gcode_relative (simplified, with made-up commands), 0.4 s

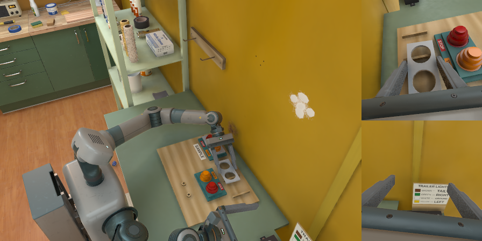R 422 -497 1230, 93 -22 -29, -25 -97 -5, 128. L 635 -72 899, -20 -74 -64, -97 26 0, 70. Base. Camera 27 -756 2064, 35 65 -68, 85 -52 -5

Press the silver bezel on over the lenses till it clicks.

T1 G91 G1 X-0.3 Y-0.2 Z0.0
T2 G91 G1 X-54.8 Y-3.4 Z47.3 A2.1 B-0.5 C2.0 S58.1
